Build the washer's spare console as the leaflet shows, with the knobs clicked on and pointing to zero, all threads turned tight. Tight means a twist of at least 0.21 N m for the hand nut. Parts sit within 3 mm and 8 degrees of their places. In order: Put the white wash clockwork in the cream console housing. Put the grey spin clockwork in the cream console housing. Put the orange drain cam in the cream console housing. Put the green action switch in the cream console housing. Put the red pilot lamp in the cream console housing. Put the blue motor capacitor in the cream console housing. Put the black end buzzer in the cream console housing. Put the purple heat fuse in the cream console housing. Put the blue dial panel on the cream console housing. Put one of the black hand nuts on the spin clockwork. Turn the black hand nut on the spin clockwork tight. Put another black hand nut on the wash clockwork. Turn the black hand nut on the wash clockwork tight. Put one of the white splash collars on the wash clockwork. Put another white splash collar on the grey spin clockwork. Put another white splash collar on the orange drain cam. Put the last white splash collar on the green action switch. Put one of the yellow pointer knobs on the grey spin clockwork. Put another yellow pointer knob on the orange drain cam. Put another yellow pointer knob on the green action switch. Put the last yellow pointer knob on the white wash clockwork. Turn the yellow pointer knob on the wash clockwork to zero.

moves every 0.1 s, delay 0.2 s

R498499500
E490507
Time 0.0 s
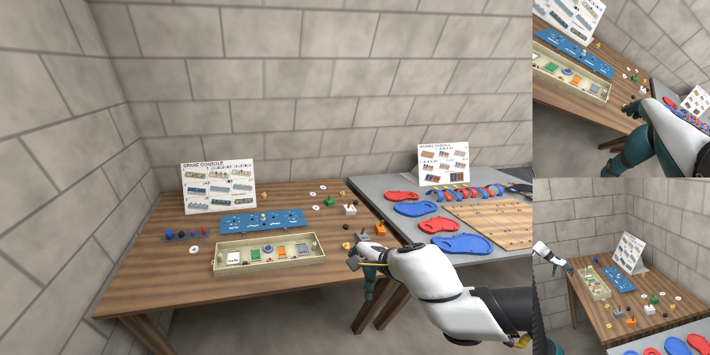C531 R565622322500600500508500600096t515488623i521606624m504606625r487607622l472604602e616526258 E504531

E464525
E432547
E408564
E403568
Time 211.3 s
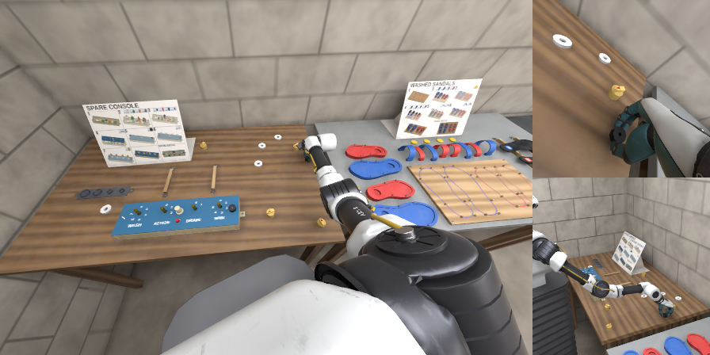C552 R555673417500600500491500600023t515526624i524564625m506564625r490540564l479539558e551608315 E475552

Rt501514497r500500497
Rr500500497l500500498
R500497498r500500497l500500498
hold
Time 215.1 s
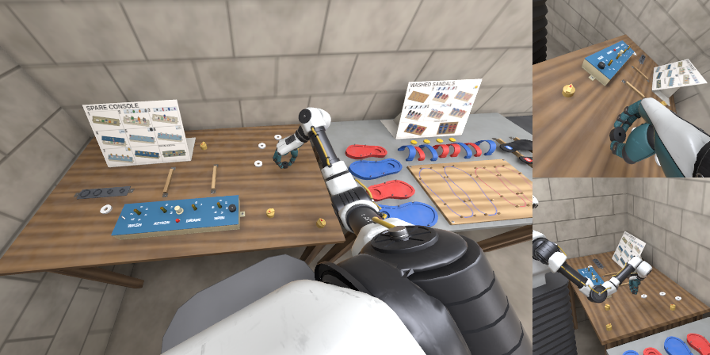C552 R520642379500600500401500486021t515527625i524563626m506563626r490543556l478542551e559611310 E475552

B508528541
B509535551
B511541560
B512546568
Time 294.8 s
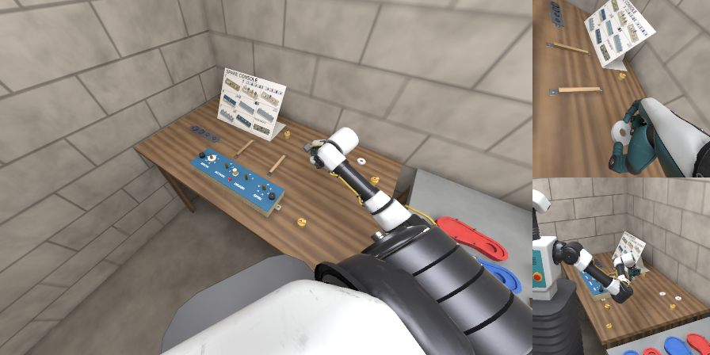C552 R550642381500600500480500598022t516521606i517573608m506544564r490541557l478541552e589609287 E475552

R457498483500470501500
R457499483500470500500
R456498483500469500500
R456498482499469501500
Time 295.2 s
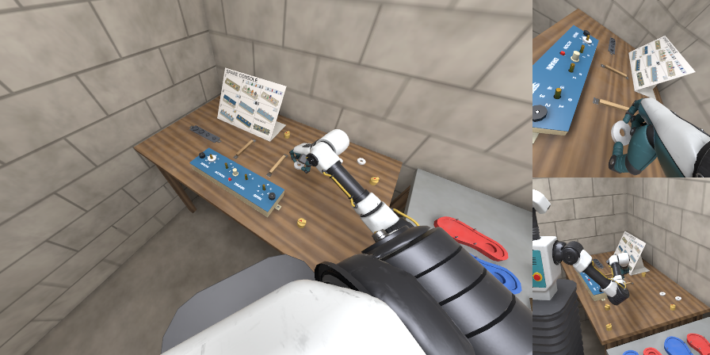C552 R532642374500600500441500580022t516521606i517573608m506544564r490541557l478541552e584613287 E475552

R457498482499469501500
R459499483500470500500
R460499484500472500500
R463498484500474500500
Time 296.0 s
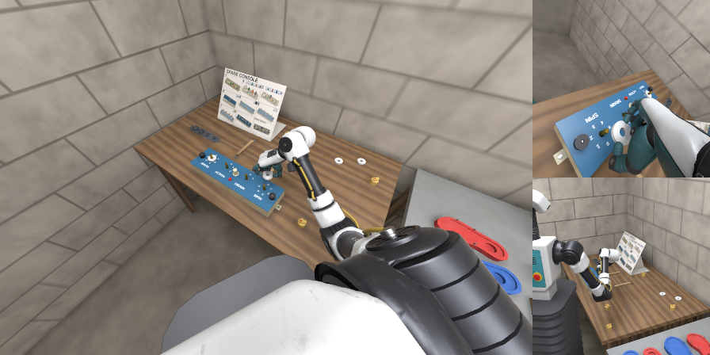C552 R501642361500600500401500513022t516521606i517573608m506544564r490541557l478541552e552624293 E475552

R500498499499500500500
hold
hold
hold
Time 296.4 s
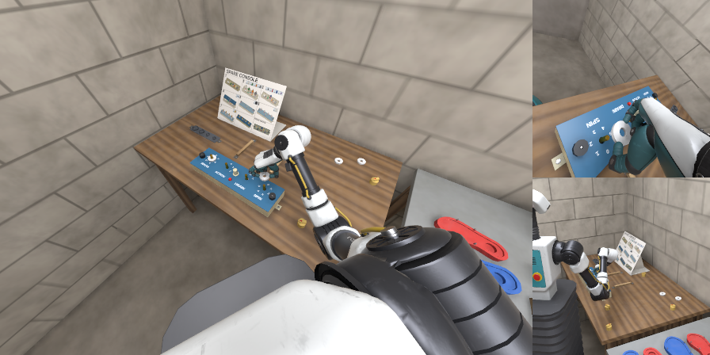C552 R498642360500600499400500508022t516521606i517573608m506544564r490541557l478541552e547625294 E475552

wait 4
R498511499
R496524499
R496530499
R498527499
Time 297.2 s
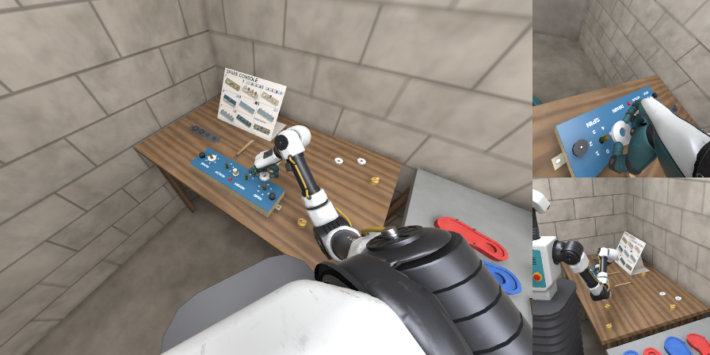C552 R498642360500600499400500508022t516521606i517573608m506544564r490541557l478541552e547625293 E475552

R500520499501500500500
R500512499
R499507499
R499507499
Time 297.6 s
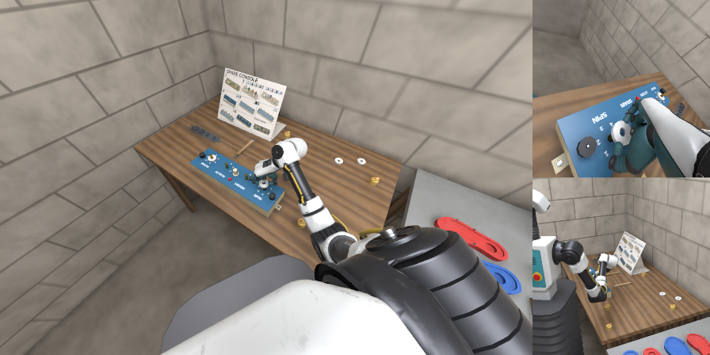C552 R498654360500600499400500508022t516521606i517573608m506544564r490541557l478541552e546627290 E475552

R499509499
R499511498
R499512499
R500512499
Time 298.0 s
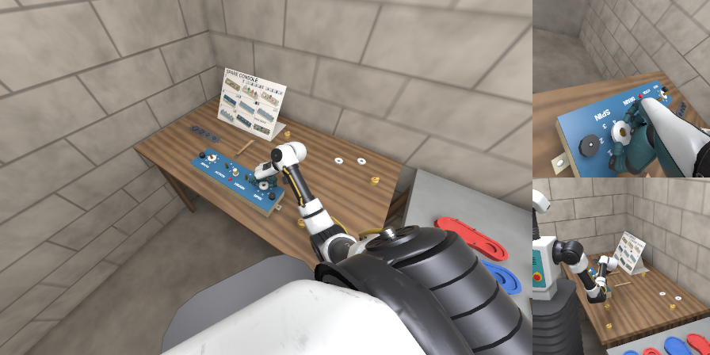C552 R497659361500600499400500508022t516521606i517573608m506544564r490541557l478541552e545627288 E475552

hold
R499502499
R499501498
hold
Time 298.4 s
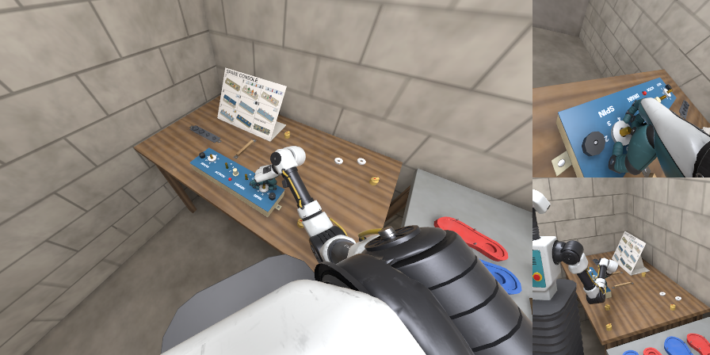C552 R497664361500600499400500508022t517521606i517572608m506545563r490541557l478541552e544628288 E475552

hold
R500498498t499501499i500498499
R500497498t500499500i500499500m500500501
Rt500498500i500502500
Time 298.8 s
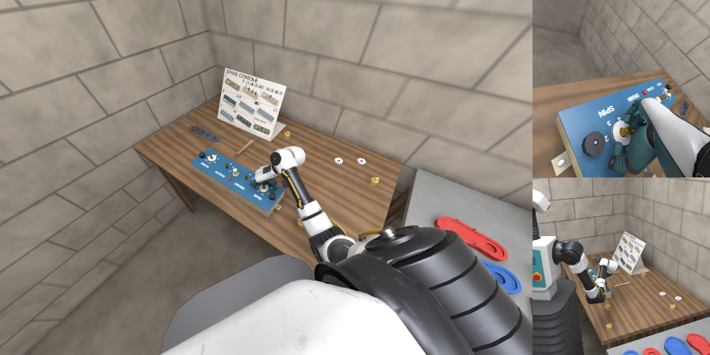C552 R497664361500600500400500508022t517521606i517572608m506545563r490541557l478541552e544628288 E475552

R499498499t498496501i499504500
hold
Rt500498500i500502500m500500499
hold
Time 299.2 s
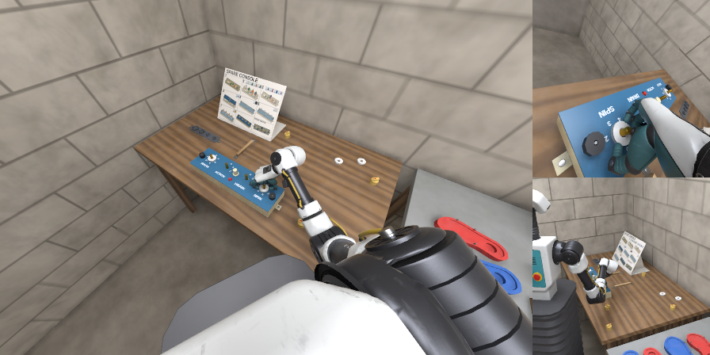C552 R498663360500600499400500508026t516519607i516575608m506545564r490541557l478541552e545628287 E475552

hold
hold
R500483499
R500467499t500498501i500502500m500500503r500500502l500499501
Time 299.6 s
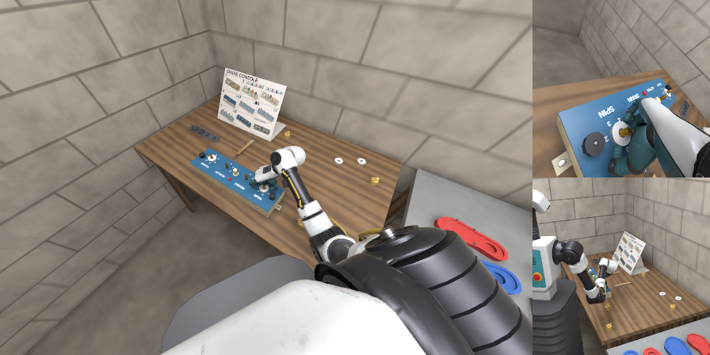C552 R497663360500600499400500508029t517517607i516577608m506545563r490541557l478541552e544628287 E475552

R503454501500502500500t499498501m500500506r500500503
R509453504500505500500m500498507r500499503l501497503
R523463512500512500500m500499507r500500502l501499505
R537479519500519500500r500500502
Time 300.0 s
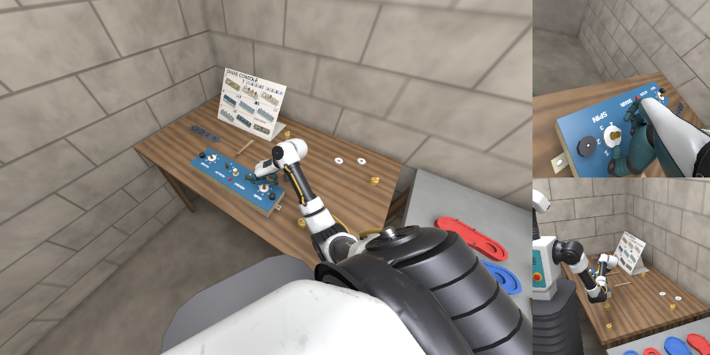C552 R498652361500600500400500509031t516515607i516578608m506545566r490541559l478541553e546626290 E475552

R546492524499524500500m500500503r500500502l500500503
R548497525500526500500m500500502r500500502
R549498526500527500500r500500502l500500502
R548498525501526500500r500500502
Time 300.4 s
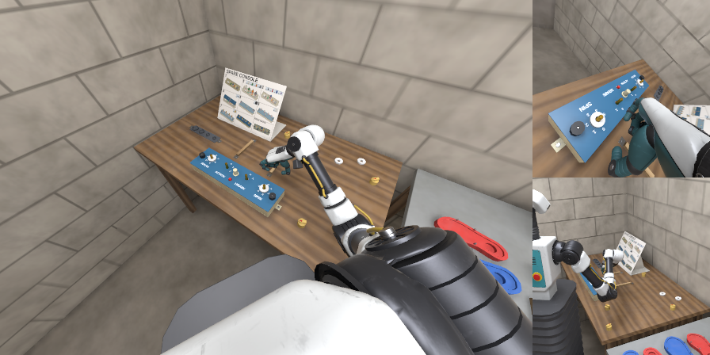C552 R512642368500600499405500533031t516515608i516578608m506543573r490541562l479539558e563621294 E475552

R548499525501526500500r500500502
R548499525501526500500
R549499526500526500500r500499501
R549499526500526499500
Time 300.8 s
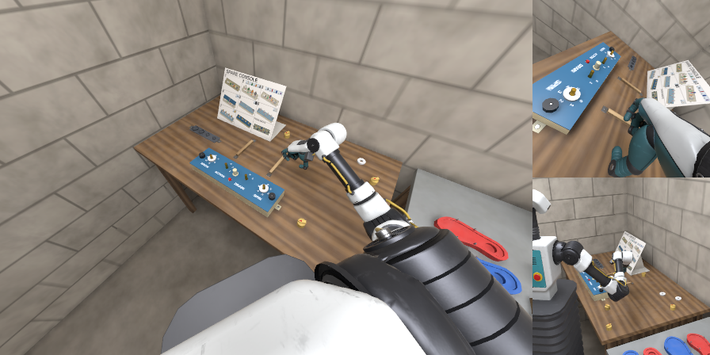C552 R532642379499600499425500566031t516515608i516578608m506543574r490541565l478539560e581612293 E475552

R549498526501527499500
R549498526501527499500
R548499526500526499500
R547499526500526499500
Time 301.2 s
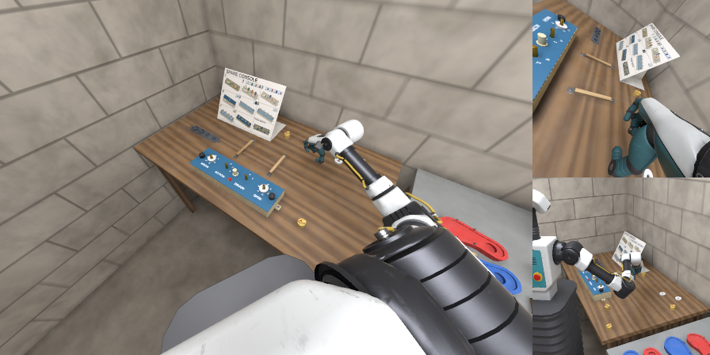C552 R553642391499600499455500589031t516515608i516578608m506543574r490540566l478539560e589604294 E475552

R547499525501526499500
R547499525501526499500
R547498525500525499500
R543498523500524499500
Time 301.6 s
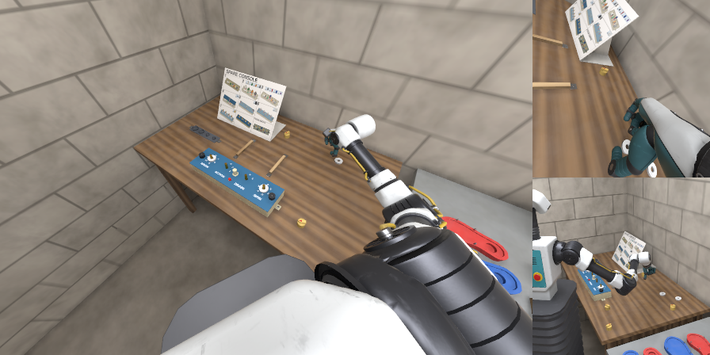C552 R574642402499600500492500600031t516515608i516578608m506543574r490540566l478539560e588602298 E475552

R536499519500520499500
R527500515500516499500
R515499508500509499500
hold
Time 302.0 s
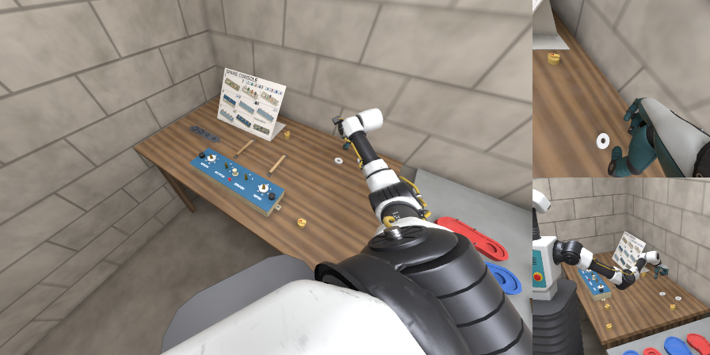C552 R592642412499600500525501597031t516515608i516578608m506543574r490540566l478539560e580600307 E475552

hold
hold
hold
hold
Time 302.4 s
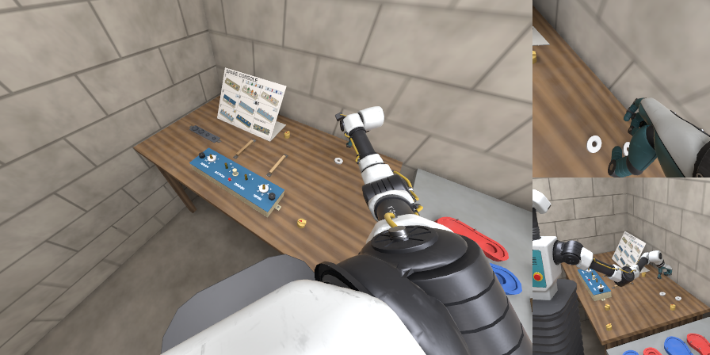C552 R597642414500600500533500594031t516515608i516578608m506543574r490540566l478539560e577599311 E475552

hold
R499497498
hold
hold
R499498498
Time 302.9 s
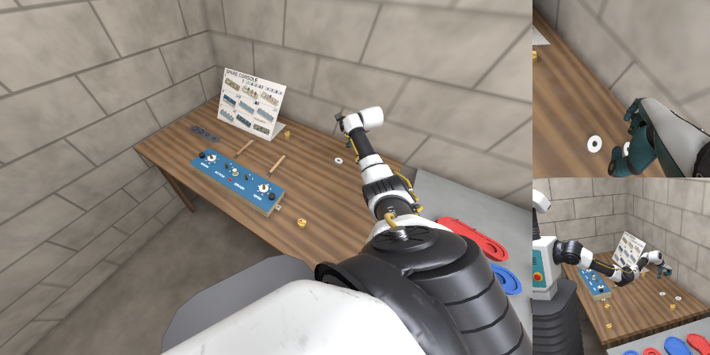C552 R596642414500600500533500594031t516515608i516578608m506543574r490540566l478539560e577599311 E475552

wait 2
R499497499
Re501502501
Re504507501
Re506511501
Re505511502
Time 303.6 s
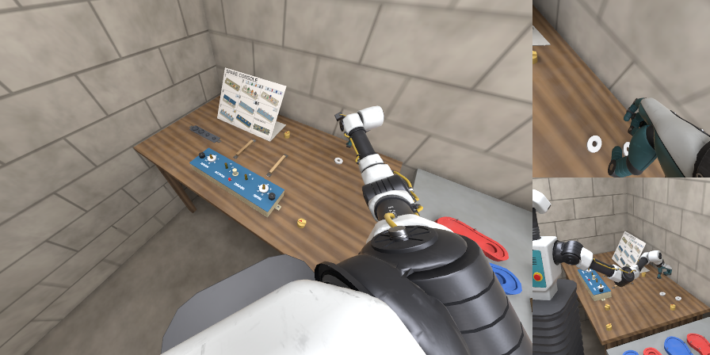C552 R596642414500600500533500594031t516515608i516578608m506543574r490540566l478539560e577599311 E475552

Re504509501
R499497499
Re501502501
hold
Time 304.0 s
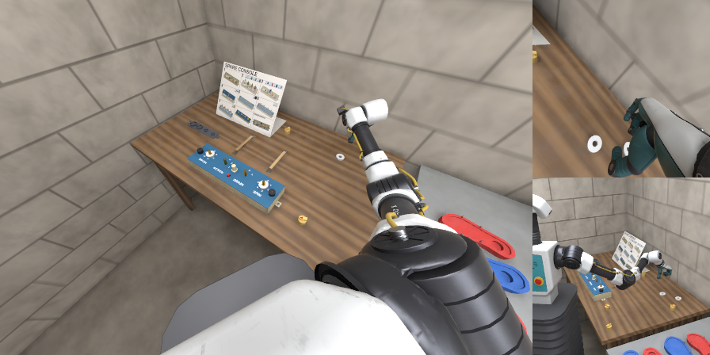C553 R597635413500600500533500594031t516515608i516578608m506543574r490540566l478539560e580597310 E475552

hold
R500498498
hold
hold
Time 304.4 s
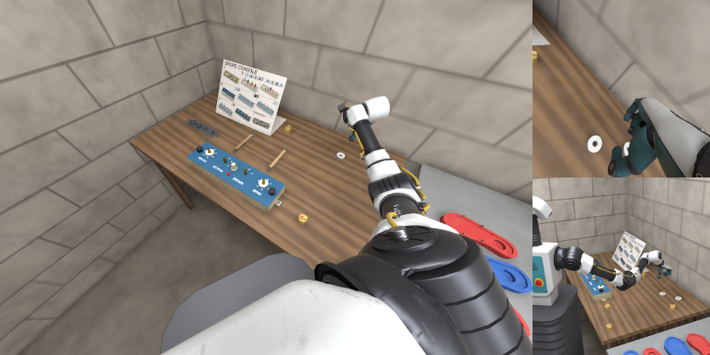C553 R597634413500600500533500594031t516515608i516578608m506543574r490540566l478539560e580597310 E475552

R499508498
R499517498
R499525498501500500500
R500526499
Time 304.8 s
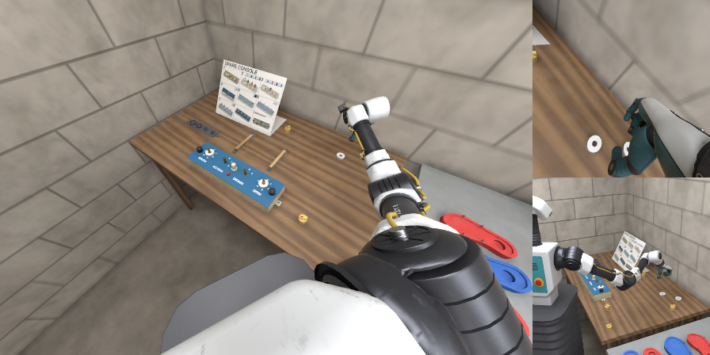C553 R597635413500600500533500594031t516515608i516578608m506543574r490540566l478539560e580597310 E475552

R499524498
R499518498
R499510498
hold
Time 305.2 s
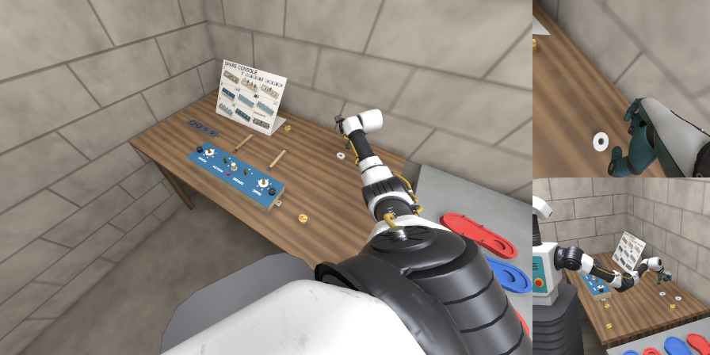C553 R597646413500600500533500594031t516515608i516578608m506543574r490540566l478539560e577600309 E475552

hold
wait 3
R500497498
hold
hold
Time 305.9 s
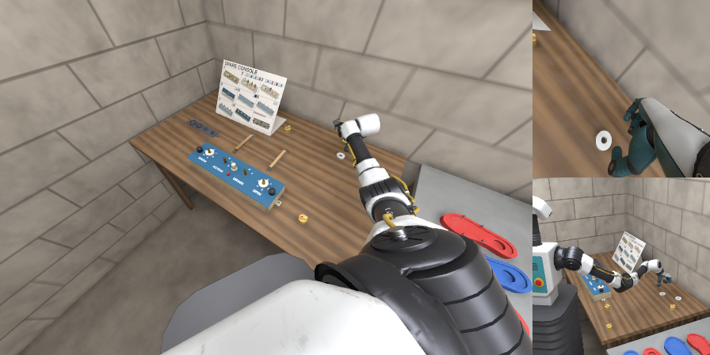C553 R597649413500600500533500594031t516515608i516578608m506543574r490540566l478539560e576601309 E475552

hold
R500498499
hold
hold
hold
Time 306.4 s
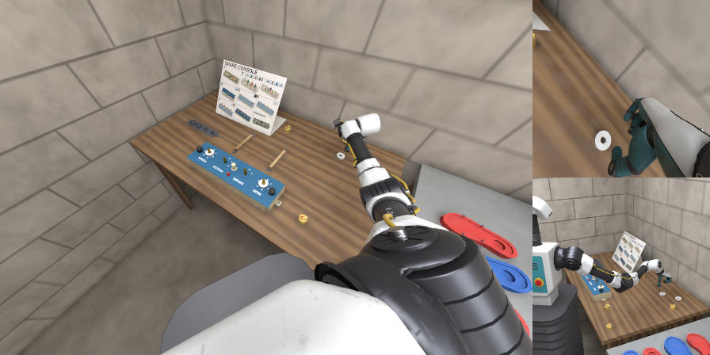C553 R597649413500600500533500594031t516515608i516578608m506543574r490540566l478539560e576601309 E475552

R499512498500501500500
R498526498
R498535498
R499533499500500499500
R499530498
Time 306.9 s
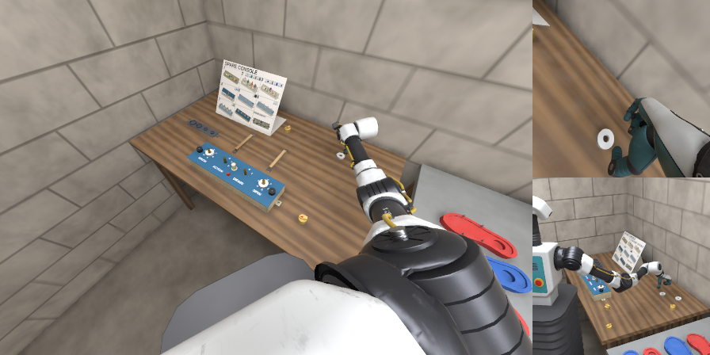C553 R597655413500600500534500594031t516515608i516578608m506543574r490540566l478539560e574602310 E475552

R499521498
R499510498
hold
R499498498
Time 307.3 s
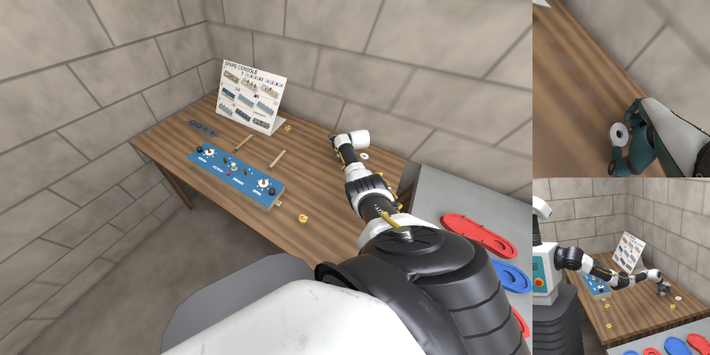C553 R597668413500600500534500594031t516515608i516578608m506543574r490540566l478539560e567602314 E475552

hold
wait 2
R499498497
R499499497
hold
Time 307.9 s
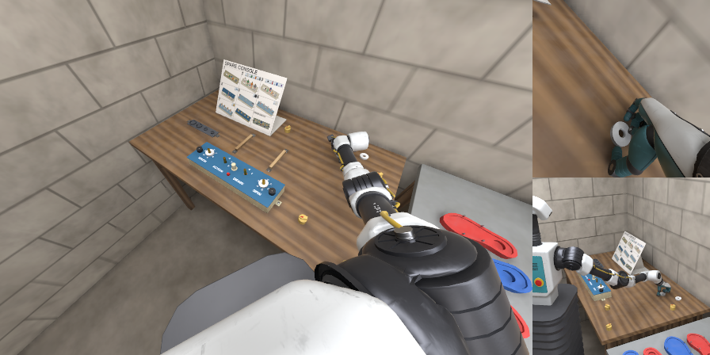C553 R597669413500600500534500594031t516515608i516578608m506543574r490540566l478539560e566602315 E475552

Rt501505499i500495500
R499499498
Ri500495500
Rt501504500i501495500
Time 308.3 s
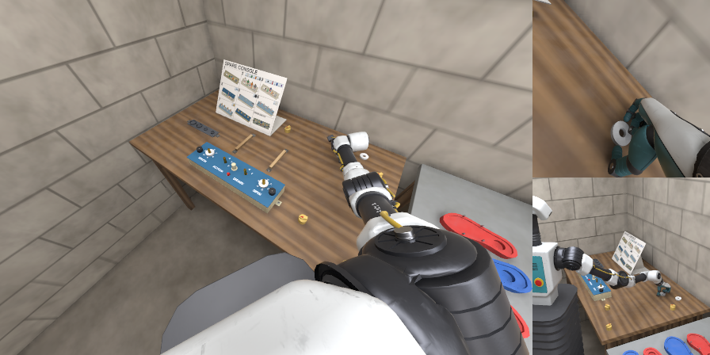C553 R597669413500600500534500594029t516516607i516577608m506543574r490540566l478539560e566602315 E475552

Rt500503500i500495500
Rt499500500i500499500
Rt500502499i501497499m500500497r500501498l501500498
Rr500500497
Rt501504499i501496499m500500497l501500497
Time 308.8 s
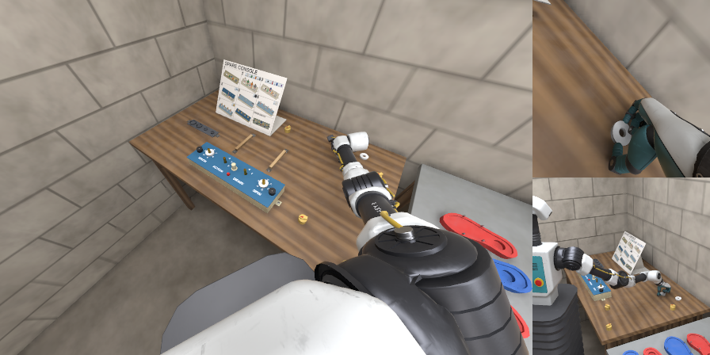C553 R597669413500600500534500594023t516519607i517573608m506543574r490540566l478539560e566602315 E475552

Rt500504499i500495499m500500497r500500497
Rm500500497r500500497l501500498
Rm500500497l500500498
Rm500500497r500500497l500500498
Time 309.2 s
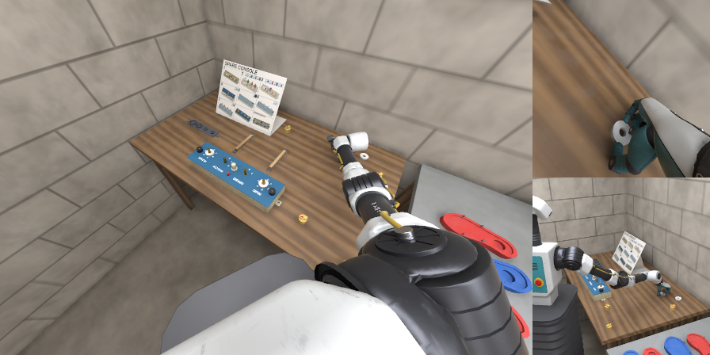C553 R597670413500600500534500594022t517520606i517572607m506543570r490540562l479539556e566602315 E475552

hold
Rm500501497r500501498l500501498
R499496498
R499490498
R500483498r500501499l500501499
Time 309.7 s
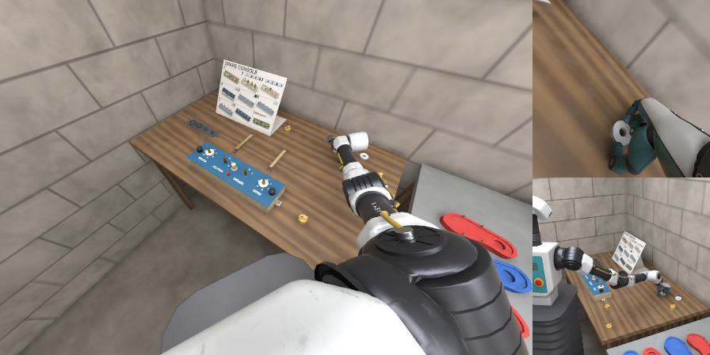C553 R597669413500600500534500594022t516521606i517572607m506544566r490540559l479540554e566602315 E475552

R500476498
R500470498
R500459498
R499450498
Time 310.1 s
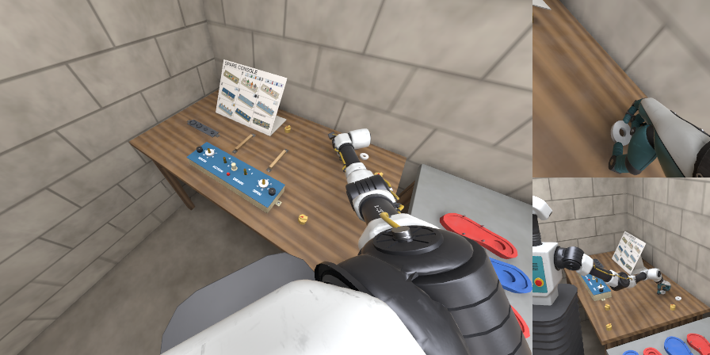C553 R597664413501600500534500594022t516521606i517572608m506544565r490541558l478541552e569603312 E475552

R497445497500499501500
R492445496500496500500
R476459491500489500500
R459474486500482500500
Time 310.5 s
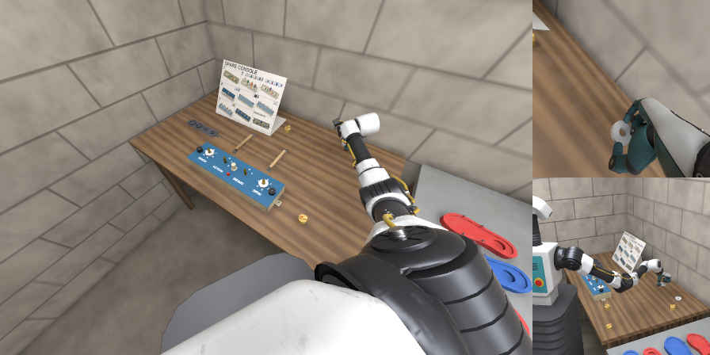C553 R597646413500600500533500594022t516521606i517572608m506544564r490541557l478541552e577601309 E475552

R449488482499478501500
R445494481499476501500
R445498481500476501500
R445499482500476501500
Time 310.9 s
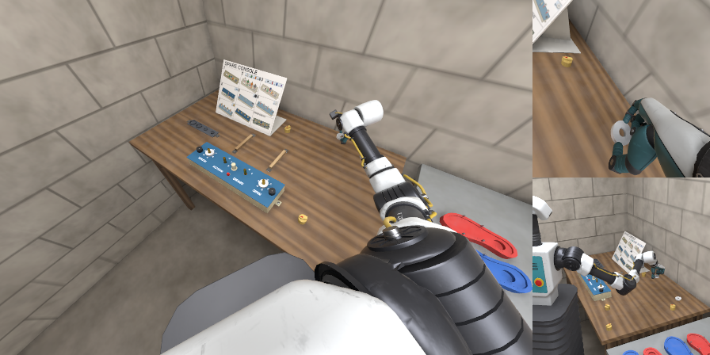C553 R582634408501600501512499599022t516521606i517572608m506544564r490541557l478541552e584600304 E475552

R444499482500476501500
R444499482500476500500
R444499482500476500500
R445498482499476501500
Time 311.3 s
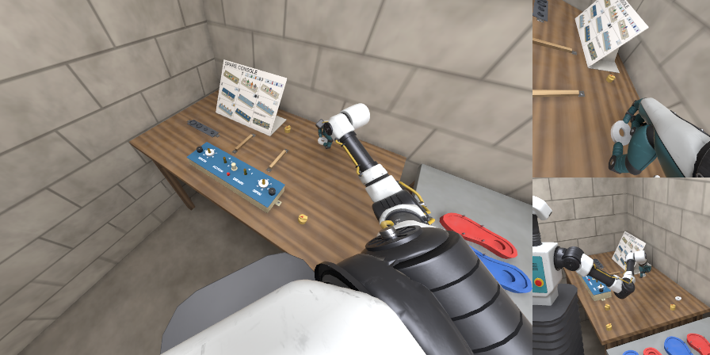C553 R560634400500600501478500597022t516521606i517572608m506544564r490541557l478541552e583604300 E475552

R446498482499476501500
R445498482500476501500
R445499481500476500500
R444498481500476500500
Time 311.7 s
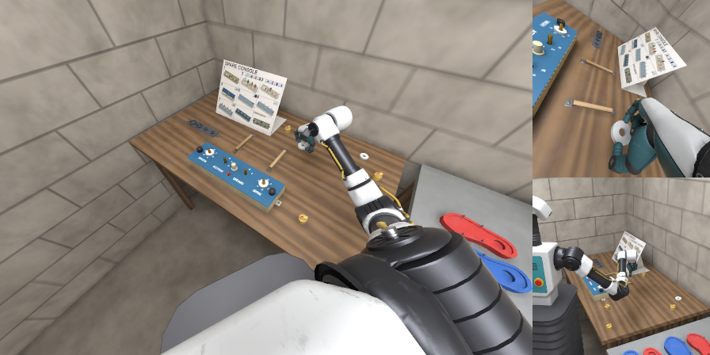C553 R537634393500600500446500584022t516521606i517572608m506544564r490541557l478541552e573611301 E475552

R445498482500476500500
R445498482500476500500
R446499482499476500500
R447499481499476500500
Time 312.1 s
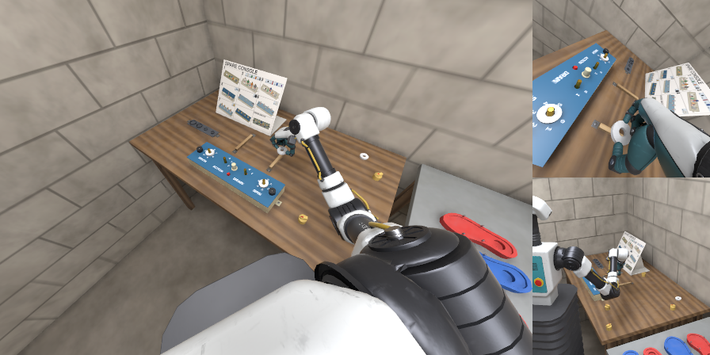C553 R514634386500600501420500560022t516521606i517572608m506544564r490541557l478541552e556617303 E475552

R447498481500477501500
R449498482500478500500
R457498485500482500500
R466497488500485500500
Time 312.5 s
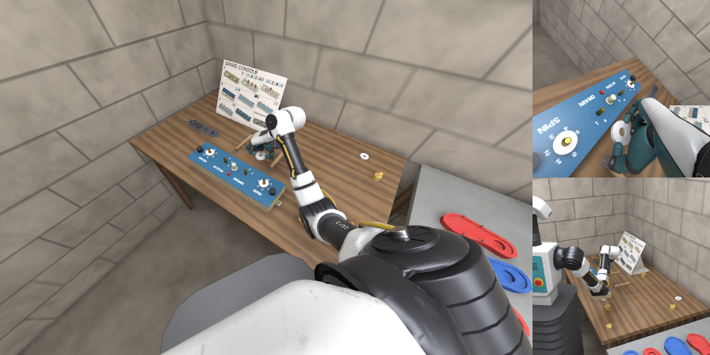C553 R492634378500600500404500529022t516521606i517572608m506544564r490541557l478541552e535618304 E475552

R482498493500492500500
hold
R500499498
hold
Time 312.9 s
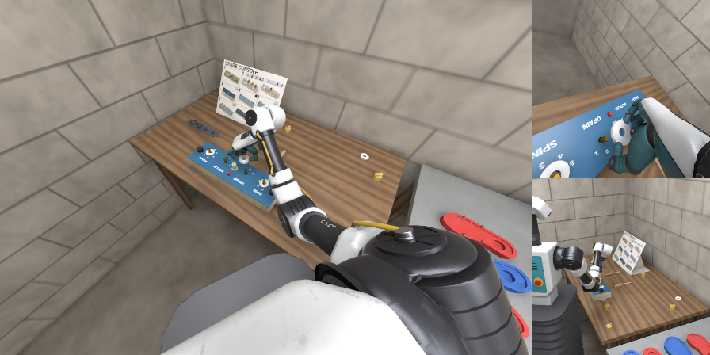C553 R478634374500600500400500509022t516521606i517572608m506544564r490541557l478541552e522616305 E475552

hold
hold
hold
R499499499
hold
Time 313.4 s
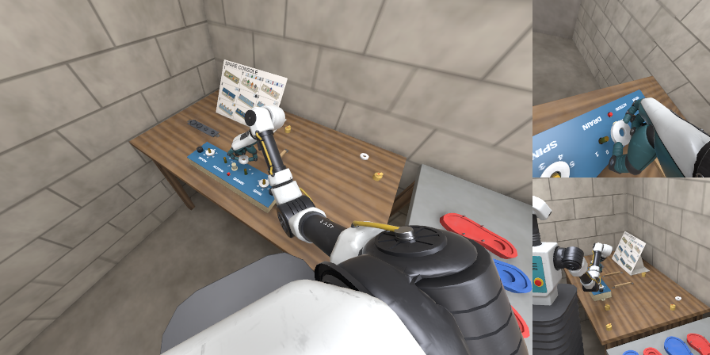C553 R478634373500600500400500508022t516521606i517572608m506544564r490541557l478541552e522616304 E475552

R499499499
hold
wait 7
R500510499
R501522499
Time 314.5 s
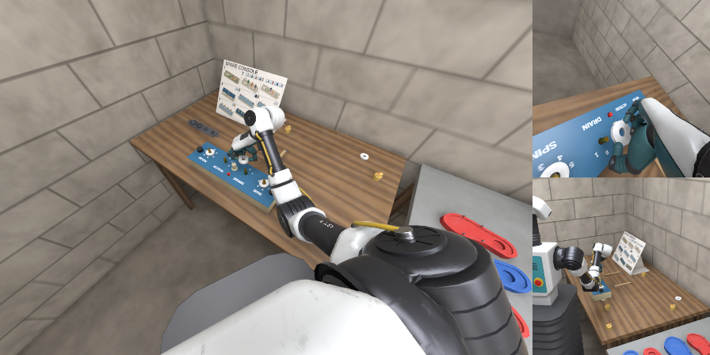C553 R478634374500600500400500508022t516521606i517572608m506544564r490541557l478541552e522616304 E475552

R501528499t501504499i500496499r500501500
R500525499
R499519499
R499512499
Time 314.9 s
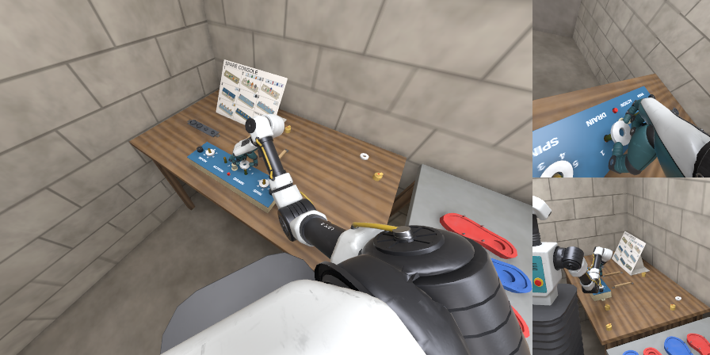C553 R478644374500600500400500508022t517521607i517572608m506544564r490542557l478541552e523617303 E475552

R499507499
R500507498
R500509499
R500511499
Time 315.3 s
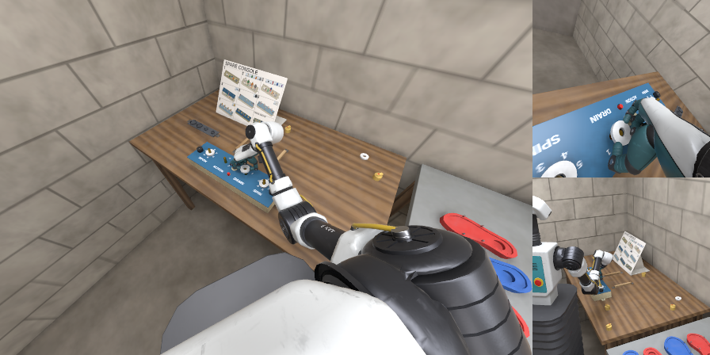C553 R478649374500600500400500508022t517521607i517572608m506544564r490542557l478541552e523618301 E475552

R500512499
R499511498
R499506498
hold
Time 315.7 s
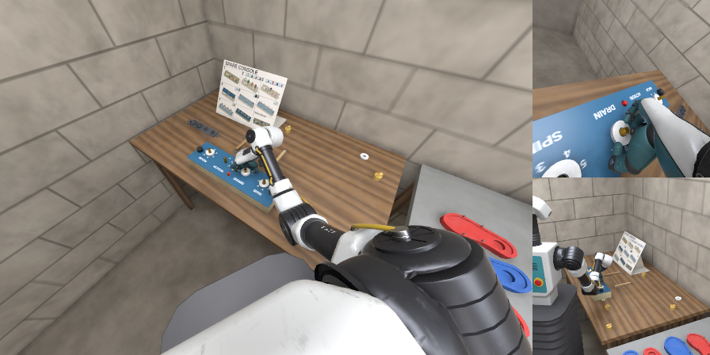C553 R478654374500600500400500508022t517521607i517572608m506544564r490542557l478541552e523619300 E475552

hold
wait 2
R500497499t500502500i500498500
R500496499t499500500i500499500
Rt500498500i500502500
